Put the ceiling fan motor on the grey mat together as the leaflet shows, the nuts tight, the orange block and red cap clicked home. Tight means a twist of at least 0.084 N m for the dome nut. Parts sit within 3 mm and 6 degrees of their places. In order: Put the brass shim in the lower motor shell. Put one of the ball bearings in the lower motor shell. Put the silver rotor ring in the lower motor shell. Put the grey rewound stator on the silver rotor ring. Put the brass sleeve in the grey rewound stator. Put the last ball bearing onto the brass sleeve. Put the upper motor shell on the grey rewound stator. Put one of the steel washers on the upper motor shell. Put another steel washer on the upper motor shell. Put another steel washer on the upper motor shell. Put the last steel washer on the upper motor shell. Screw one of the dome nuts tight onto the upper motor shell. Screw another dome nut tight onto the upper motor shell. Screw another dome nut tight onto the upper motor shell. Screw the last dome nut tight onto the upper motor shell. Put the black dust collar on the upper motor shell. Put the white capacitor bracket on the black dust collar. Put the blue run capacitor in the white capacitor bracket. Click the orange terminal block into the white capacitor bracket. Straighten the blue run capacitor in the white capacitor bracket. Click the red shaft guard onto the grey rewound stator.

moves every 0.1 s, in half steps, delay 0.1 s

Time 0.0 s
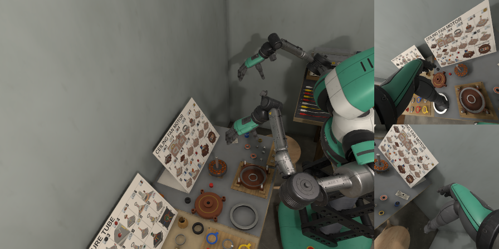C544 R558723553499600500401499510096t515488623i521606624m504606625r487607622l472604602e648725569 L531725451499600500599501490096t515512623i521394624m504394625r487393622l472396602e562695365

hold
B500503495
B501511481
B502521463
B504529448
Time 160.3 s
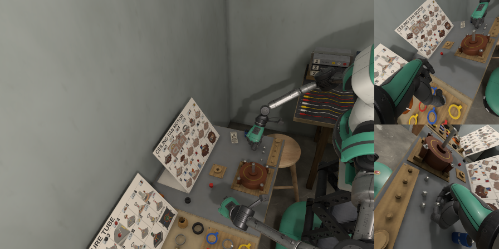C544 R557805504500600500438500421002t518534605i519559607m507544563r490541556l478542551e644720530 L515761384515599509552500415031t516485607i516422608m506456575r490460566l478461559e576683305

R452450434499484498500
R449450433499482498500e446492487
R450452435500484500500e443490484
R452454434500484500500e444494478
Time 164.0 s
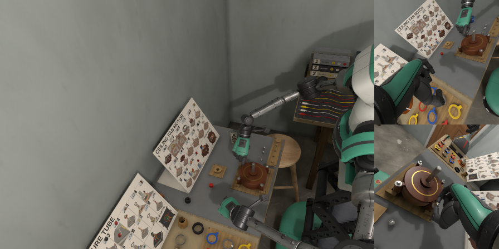C544 R536792473500600500460500408002t518534607i518558607m507545562r490543556l478542551e620721517 L515760384515599509552500415031t516485607i516422608m506456575r490460566l478461559e576683305

R503498500502542499500
R503500500502560499500
R504500502503574500500e542510517
R504500502501580502500
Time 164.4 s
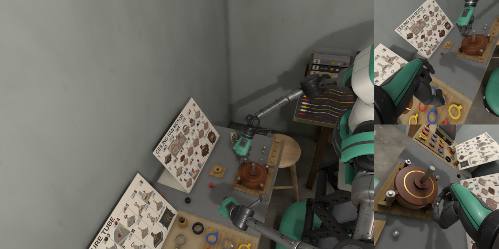C544 R536792473501600501432501427002t518535607i518558607m507545562r490543556l478542551e625721521 L515761384515599509552500415031t516485607i516422608m506456575r490460566l478461559e576683305

R504500499500582500500
R504500499500584500500
R506500498500594500500
R506500498502606499500
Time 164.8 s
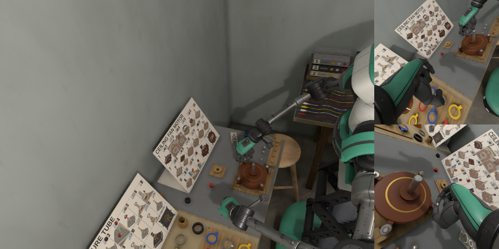C544 R536793474500600500402500480002t518535607i518558608m507545562r490543556l478542551e633727520 L515761384515599509552500415031t516485607i516422608m506456575r490460566l478461559e576682305

R506500498503612500500e497558426
R503500497503614500500
R503498497503612500500
R503498497502604499500t501510495i502489494e456526410
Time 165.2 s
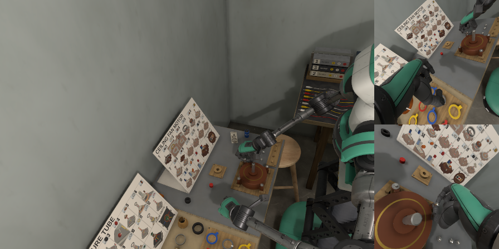C544 R537793474500600500418500557002t518535607i518558608m507545562r490543556l478542551e633738506 L516761384515599509552500415031t516485607i516422608m506456575r490460566l478461559e576683305

R503498497502540499500t500504498i501495497
R500498500502462499500t500499500i500500499
R500500500500412500500i500501500
R498498501497394500500t500498500i500502500e533462589
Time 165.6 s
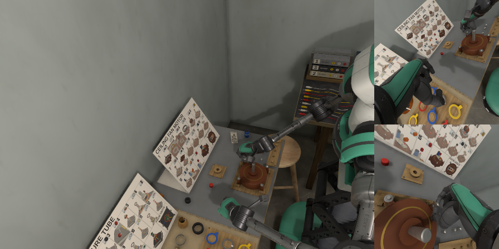C544 R537792474500600501424500565003t518534607i518559608m507545562r490543556l478542551e630741499 L515761384515599509552500415031t516485607i516422608m506456575r490460566l478461559e576683305

R499500498497388500500
R499500498497386500500
R497500500497394500500
R497496503498406501500
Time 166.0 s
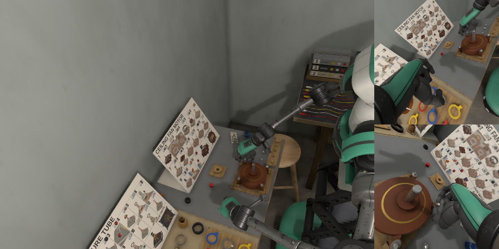C544 R537793473501600501401501488006t518533607i518561608m507545562r490543556l478542551e635732516 L515760384514599509552500415031t516485607i516422608m506456575r490460566l478461559e576683305

R497498503498414501500m500499502r500499501l500499501
R497498503497416500500m500499505r500497503l501498503e456454515
R496498501497418500500m500499507r500497503l501498503
R496498501497424500500t499505500i500495500m500499510r500499509l501498507
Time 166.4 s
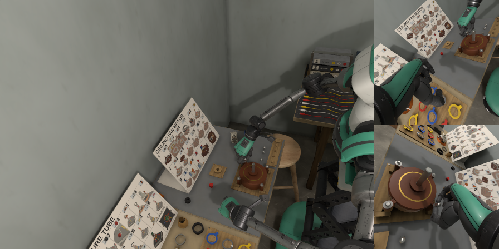C544 R536793473500600502427501431005t518532607i518561608m507544566r490541558l478540553e628721522 L516760384514599509552500415031t516485607i516422608m506456575r490460566l478461559e576683305

R497498497497436500500i500499500
R499498498498468501500t500502499i500498499m500500504
R500498500498510501500t501506495i501495496m500500498r500501499l500501499
R500498500500544500500t502511493i502490494r500500497l501500497
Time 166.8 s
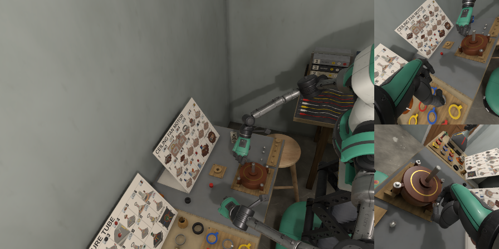C544 R536793473500600500455500411003t517534607i518560608m507543574r490540566l479539559e621720519 L515761384515599509552500415031t516485607i516422608m506456575r490460566l478461559e576683305

R501498502502566499500t501508495i501493496m500500497r500500497l501501497
R503498500502576499500t501507497i501494497m500500497r500500497l501501497
R504498499500580500500t501508496i502493496m500500497r500500497
R503498497500580500500t501509495i502491495m500500497r500500497l500500498
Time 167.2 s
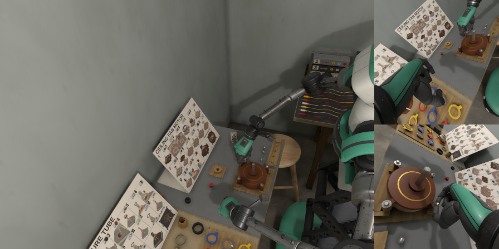C544 R536793474501600501418501443002t518535606i518559607m507543570r490541562l479540555e627720523 L515761384515599509552500415031t516485607i516422608m506456575r490460566l478461559e576683305

R503498497500582500500t501510494i502490494m500500497r500500497l500500498
R505498496503594500500t501511494m500500497l500500498
R503498497503608500500m500500497r500501497l500501498
R503496497503614500500i502489494m500500497
